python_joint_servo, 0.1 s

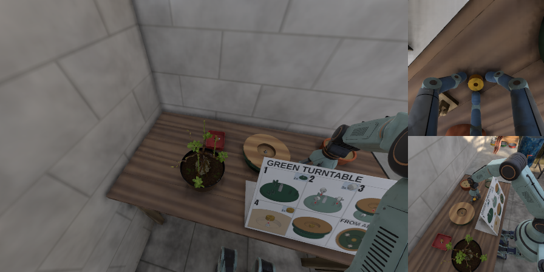R joints 18 34 91 4 45 -45, 496 -170 18, 0 0 -100, 91 41 0, 42, tips 0 -29 147, 25 15 147, -25 15 147. Torso joints 198. Base. Camera 52 231 644, 64 17 -75, 26 -96 0
arm.servo_j([0.315, 0.592, 1.588, 0.075, 0.784, -0.781])
arm.gripper.move(0.042)
arm.move_thumb(0.000, -0.029, 0.147)
arm.move_index(0.025, 0.015, 0.147)
arm.move_middle(-0.025, 0.015, 0.147)
torso.move(0.198)
base.move(0.000, 0.000, 0.000)

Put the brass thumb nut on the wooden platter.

arm.servo_j([0.316, 0.591, 1.589, 0.075, 0.783, -0.782])
arm.gripper.move(0.036)
arm.move_thumb(0.000, -0.024, 0.147)
arm.move_index(0.021, 0.012, 0.147)
arm.move_middle(-0.021, 0.013, 0.147)
